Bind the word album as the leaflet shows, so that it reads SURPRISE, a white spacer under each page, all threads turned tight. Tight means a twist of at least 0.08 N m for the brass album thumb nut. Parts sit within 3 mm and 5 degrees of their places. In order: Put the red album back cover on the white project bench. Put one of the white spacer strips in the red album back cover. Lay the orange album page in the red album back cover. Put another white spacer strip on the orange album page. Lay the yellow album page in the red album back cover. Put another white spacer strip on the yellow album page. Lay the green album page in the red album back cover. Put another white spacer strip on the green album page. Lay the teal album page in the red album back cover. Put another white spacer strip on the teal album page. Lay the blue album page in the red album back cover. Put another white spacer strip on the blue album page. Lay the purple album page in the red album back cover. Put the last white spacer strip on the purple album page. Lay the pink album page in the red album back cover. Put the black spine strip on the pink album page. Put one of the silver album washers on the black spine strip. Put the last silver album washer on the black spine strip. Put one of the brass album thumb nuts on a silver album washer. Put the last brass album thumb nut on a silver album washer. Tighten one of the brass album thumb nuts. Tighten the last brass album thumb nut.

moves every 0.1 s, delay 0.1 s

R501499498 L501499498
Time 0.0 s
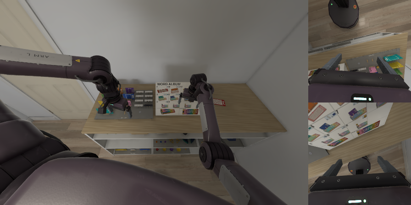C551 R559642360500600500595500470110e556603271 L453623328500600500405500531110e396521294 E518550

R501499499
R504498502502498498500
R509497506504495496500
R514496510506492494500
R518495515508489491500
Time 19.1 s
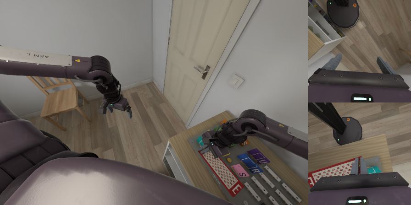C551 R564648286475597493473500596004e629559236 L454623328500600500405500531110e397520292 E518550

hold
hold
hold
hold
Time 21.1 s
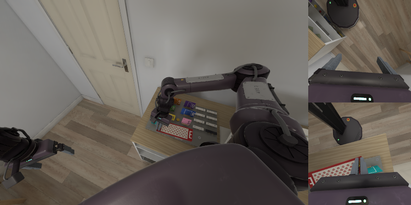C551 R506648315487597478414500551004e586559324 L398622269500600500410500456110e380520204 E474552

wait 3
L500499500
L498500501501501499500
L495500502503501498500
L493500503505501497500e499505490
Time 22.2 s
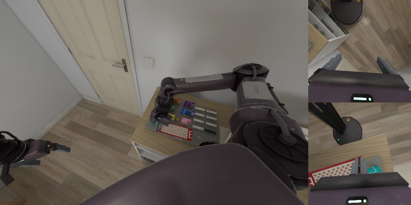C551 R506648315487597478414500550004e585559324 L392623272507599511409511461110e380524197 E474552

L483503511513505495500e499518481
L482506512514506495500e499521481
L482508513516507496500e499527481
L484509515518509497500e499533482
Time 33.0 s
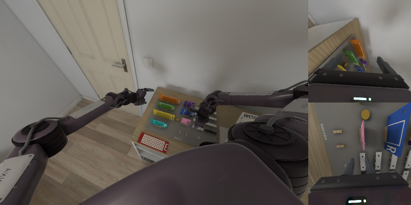C552 R576674334499600499532501595032e614554294 L491643377562555556548417529110e419575273 E474552

R501505500
hold
R499500499
hold
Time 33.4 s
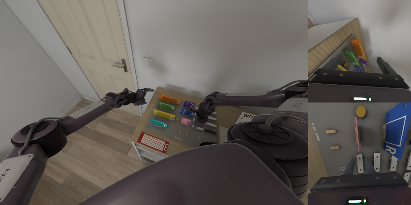C552 R577678336500600500533500594032e613555297 L491643377562555556548417529110e419575273 E474552

hold
hold
hold
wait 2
R500505498
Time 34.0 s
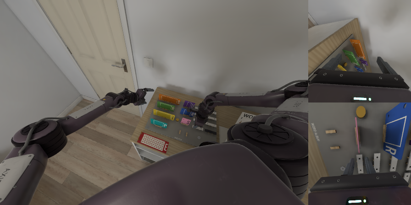C552 R576678336500600500533500594032e613556297 L491643377562555556548417529110e419575273 E474552

R500510498500500499500
R499512498
R498510499
R500506499
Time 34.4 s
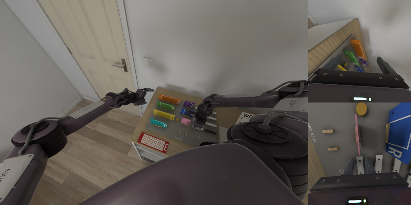C552 R576683336500600500533500594032e612558299 L491643377562555556548417529110e419575273 E474552

hold
hold
hold
hold
R499499499500501500468
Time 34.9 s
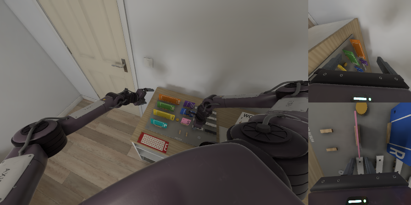C552 R576684336500600500533500594032e611558299 L491643377562555556548417529110e419575273 E474552

hold
hold
hold
hold
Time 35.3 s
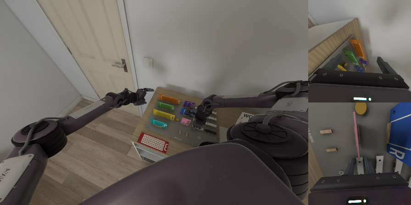C552 R576684336500600500534500594022e611558299 L491643377562555556548417529110e419575273 E474552

hold
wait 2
R500485499
R499469499
R496454497500498500500
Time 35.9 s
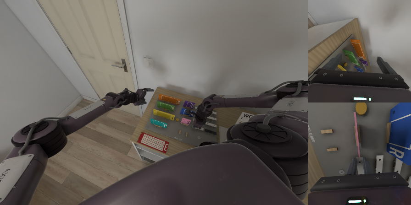C552 R576681336500600500534500594019e612557298 L491643377562555556548417529110e419575273 E474552

R490447495500495500500
R472458490500487500500
R452477484500479500500
R441493482500474499500
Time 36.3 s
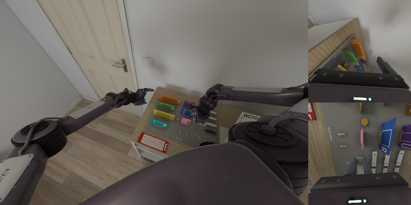C552 R570662334500600501525499597019e616551292 L491643377562555556548417529110e418575273 E474552

R439501481499472499500
R438504480499471500500
R438503479500472501500e465522538
R439503479500472500500e459524538
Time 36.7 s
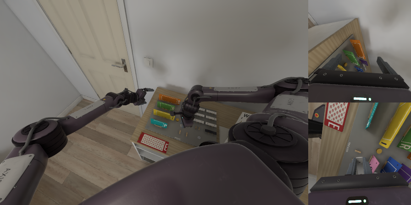C552 R544661326501600500483500599019e607560305 L491643377562555556548417529110e419575273 E474552

R439503480501472500500e452524536
R439504478500472500500e445523533
R438503480500472500500e439514532
R438503480500472500500e432503530
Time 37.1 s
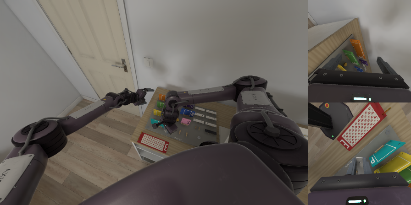C552 R518663317500600500443500582019e586570320 L491643377562555556548417529110e419575273 E474552

R439503480500473501500e427494524
R441503480500473501500e427493515
R445504482500475500500e435499506
R461508486500482500500
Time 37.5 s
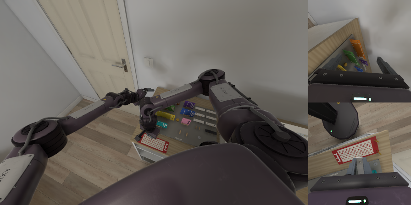C552 R491665309500600500414500552019e556569331 L492643377562555556548417529110e420575273 E474552

R479512491500490501500
R492510496
R499505498500499500500
hold
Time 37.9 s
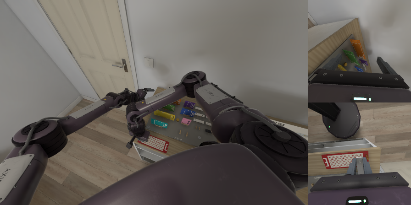C552 R480669305500600500406500535019e543572330 L492643377562555556548417529110e420575273 E474552

hold
R499499499
hold
hold
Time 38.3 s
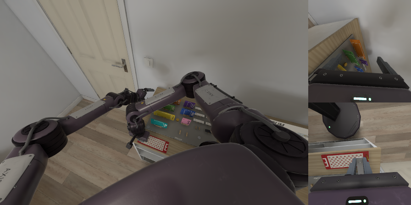C552 R480670305500600500406500535019e542572330 L492643377562555556548417529110e420575273 E474552

hold
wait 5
R493502503
R487504508
R485506508500500501500
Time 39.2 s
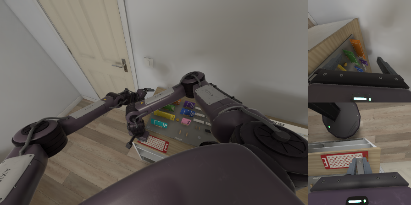C552 R478670306500600500406500535019e541572330 L492643377562555556548417529110e420575273 E474552

R487507507
R494504503
R499501500
hold
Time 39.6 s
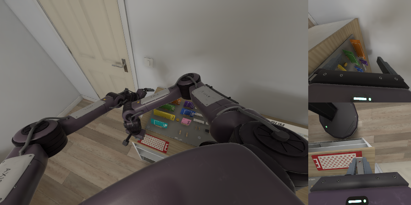C552 R474673309500600500406500535019e538573329 L492643377562555556548417529110e420575273 E474552

hold
R500502498500501500500
R500505498
R500507499
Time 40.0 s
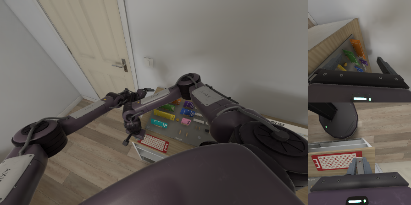C552 R473673309499600500406499535019e538574329 L492643377562555556548417529110e420575273 E474552

R500509499501500499500
R500515499
R500521499
R500523499
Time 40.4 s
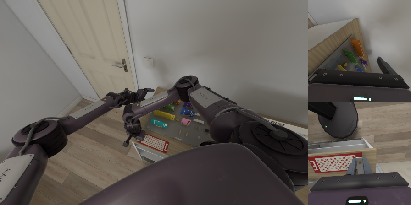C552 R474678309501600501407500536019e536576328 L492643377562555556548417529110e420575273 E474552

R500520499
R501512498
R500503499
hold
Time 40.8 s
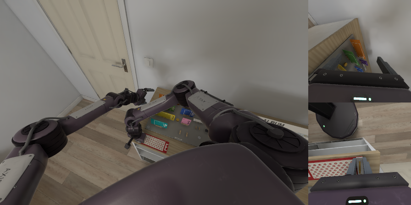C552 R474687309500600501407500536019e535581325 L492643377562555556548417529110e420575273 E474552

hold
R500499499500500500513 L500499499500499500500
R500497499
R500486499
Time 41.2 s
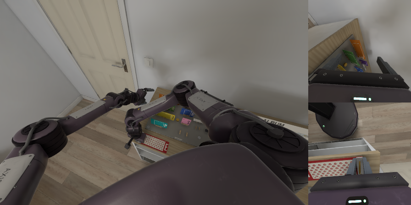C552 R473687309500600501407500536019e535581326 L492643377562555556547417529110e420575273 E474552

R501472499
R502458501500502500500e507478510
R506450505500504500500e511473511
R517457520500511500500
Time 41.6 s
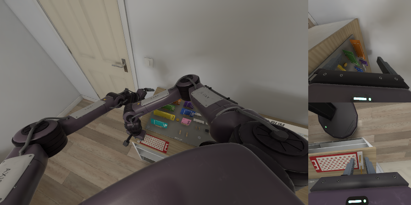C552 R474673310500600501407500537032e538575328 L492643377562555556547417529110e420575273 E474552

R530471535499519500500
R538480543499523500500
R539484545500524500500
R539488545500525499500
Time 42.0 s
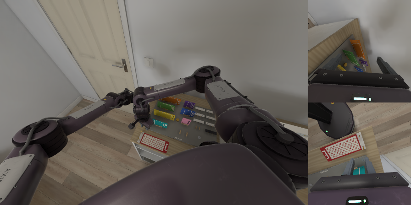C552 R487660326500600500422500562032e554567331 L492643377562555556547417529110e420575273 E474552

R539491545500525499500
R538494545500525500500e528491495
R538496545500525500500
R538497546500524500500
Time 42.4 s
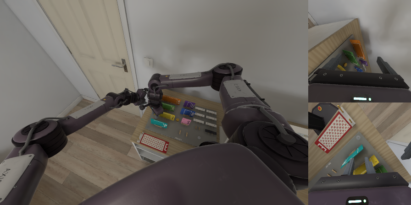C552 R504657346500600500451500587032e569562330 L492643377561555556547417529110e419575273 E474552

R539497546500524500500
R539497545501525499500
R539497545501525499500
R538497545500525500500
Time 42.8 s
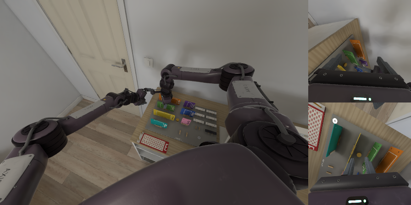C552 R521656367500600500487500599032e577561327 L492643377561555556548417529110e419575273 E474552

R538497545501525500500
R537498543501524500500
R534501539501521500500
R522508526501514500500
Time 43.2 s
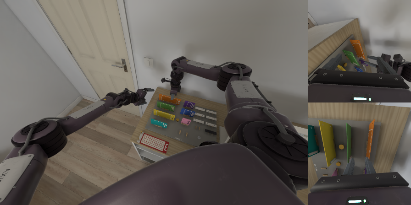C552 R538656388499600500524501597032e575562327 L491643377561555556547417529110e419575273 E474552

R510514511500507499500
R503511502
R500504499
R500500497501500500500
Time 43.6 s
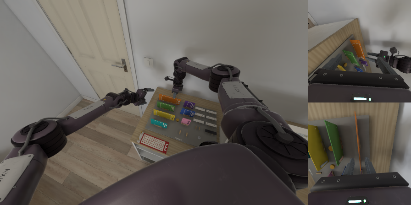C552 R542661394500600499534501594032e568565329 L491643377561555556547417530110e419575272 E474552

hold
hold
hold
hold
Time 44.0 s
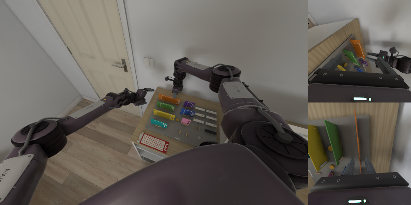C552 R542661394500600500534500594032e569565329 L491643377561555556548417529110e419575273 E474552

R499499498
hold
hold
hold
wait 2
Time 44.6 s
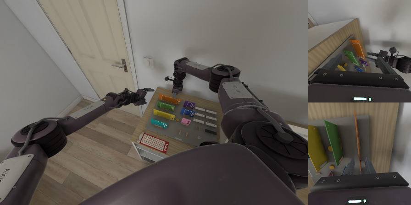C552 R542661394500600500534500594032e568565329 L491643377561555556547417529110e419575272 E474552

hold
R499498496
R499498495
hold
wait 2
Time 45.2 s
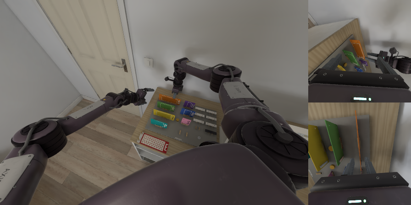C552 R542661393500600500534500594032e569565329 L492643377562555556547417529110e419575272 E474552

hold
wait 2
R500507498
R501514498
R501516498
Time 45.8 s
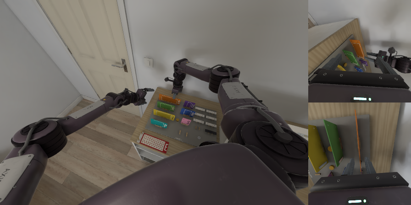C552 R542663393500600500533500594032e569565329 L491643377561555556547417529110e419575273 E474552

R501514498
R500508497
hold
hold
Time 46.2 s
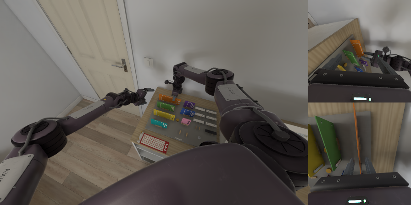C552 R543669393500600500534500594032e566569329 L492643377562555556547417529110e419575272 E474552

hold
R500499498501500500468
hold
R500499497
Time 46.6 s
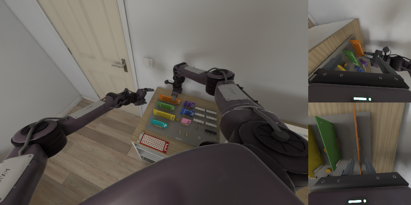C552 R543669394500600501534500594032e566569329 L491643377561555556547417529110e419575273 E474552

hold
hold
hold
hold
hold
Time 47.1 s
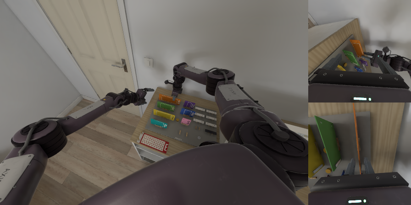C552 R543669393500600501534500594019e566569329 L492643377562555556547417529110e419575272 E474552

hold
hold
hold
hold
R500484497e499491504 L499499498501500500486
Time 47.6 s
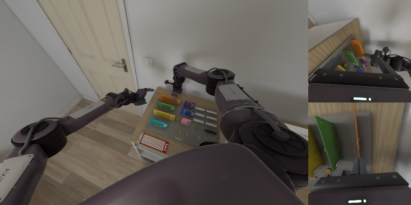C552 R543669393500600500534500594001e566569329 L492643377562555556547417529110e419575273 E474552

R499469496500501500500
R498454491498503502500 L500498497500500500500
R497447483495505504500e516473498 L502498496
R494452469491510509500e522471496 L509496492
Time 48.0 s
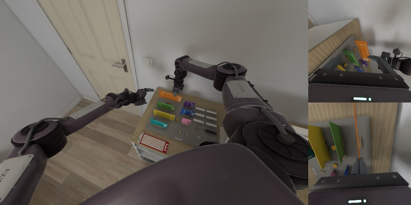C552 R542654391498600498536502593001e572562328 L492643377562555557547417529106e419576272 E474552

R491466454487515513500e529479491 L518495486
R491481448484518515500e530489487 L530493479
R490491448483518515500e528499485 L539492476
R489496450484517515500e528506481 L542498482
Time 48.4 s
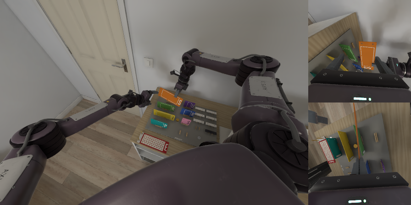C552 R539641373477596482553528580001e587552323 L502641371562555556547417529096e418575272 E474551

R490496453485517514500 L539504492
R492496463488514512500 L529508501
R494497474492509508500 L516510506
R495497486496504504500 L506505505
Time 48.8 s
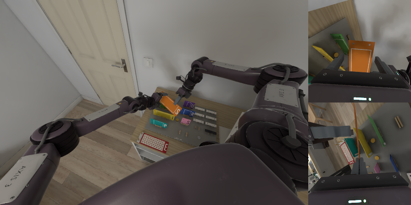C552 R535640356455585472562552559001e599554314 L516643369561555556548417529096e426578275 E474552

R497499494498501502500
hold
hold
hold
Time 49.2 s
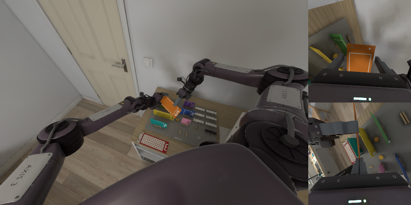C552 R534640354452583471561555556001e602555311 L518644370562555556547417529096e430579275 E474552

hold
R500500499 L501499498
R500500499
hold
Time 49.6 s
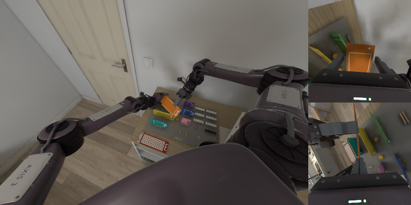C552 R535640354452583471561555556001e601555311 L518644370561555556548417529096e430579275 E474552

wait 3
L499498498500500500460
L499498498500500500460
L499498498500500500460
L499499498
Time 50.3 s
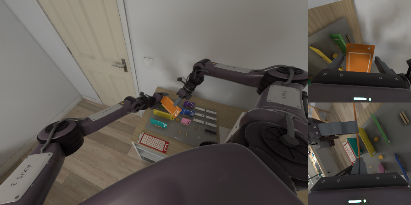C552 R535640354452583471561555556001e602555311 L518644370561555556548417529096e430579275 E474552

hold
L499499498500500500460
L499499498500500500490
L499499498500500500490
